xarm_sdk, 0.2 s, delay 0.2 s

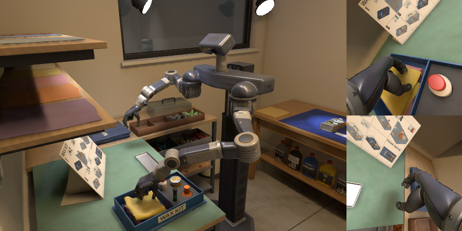R 417 -400 963, 0 0 -100, 93 -37 0, 50, tips 15 14 124, 23 79 126, 6 79 125, -9 41 66, -21 39 59. L 592 156 852, 2 -2 -100, -79 61 -3, 37, tips 15 -21 125, 24 -73 125, 6 -74 125, -10 -40 65, -21 -39 58. Base. Camera 955 988 1576, -49 -80 -35, -85 53 -3
right.set_servo_cartesian([417.0, -400.0, 963.1, -179.9, -0.1, 68.3])
right.set_gripper_position(443)
right.move_thumb(14.8, 13.9, 124.5)
right.move_index(23.5, 78.8, 125.7)
right.move_middle(6.4, 79.0, 125.5)
right.move_ring(-9.5, 40.7, 66.3)
right.move_little(-21.0, 39.4, 59.3)
left.set_servo_cartesian([591.5, 155.7, 851.9, -178.3, 0.1, -127.3])
left.set_gripper_position(328)
left.move_thumb(15.4, -21.4, 124.6)
left.move_index(24.0, -73.2, 125.3)
left.move_middle(5.9, -73.8, 125.3)
left.move_ring(-9.7, -40.4, 65.4)
left.move_little(-21.4, -39.2, 58.1)
base.move(0.0, 0.0, 0.0)

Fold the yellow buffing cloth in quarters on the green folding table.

right.set_servo_cartesian([417.1, -400.0, 963.1, -179.9, -0.1, 68.3])
right.move_thumb(14.8, 13.9, 124.4)
right.move_index(23.4, 78.9, 125.7)
right.move_middle(6.3, 79.1, 125.4)
right.move_ring(-9.5, 40.7, 66.4)
right.move_little(-20.8, 39.4, 59.3)
left.set_servo_cartesian([591.7, 155.6, 849.2, -178.3, 0.1, -127.3])
left.set_gripper_position(352)
left.move_thumb(15.3, -19.4, 124.4)
left.move_index(23.9, -73.8, 125.1)
left.move_middle(5.9, -74.7, 125.1)
left.move_ring(-9.7, -40.2, 66.5)
left.move_little(-21.3, -39.1, 59.1)
base.move(0.0, 0.1, 0.0)
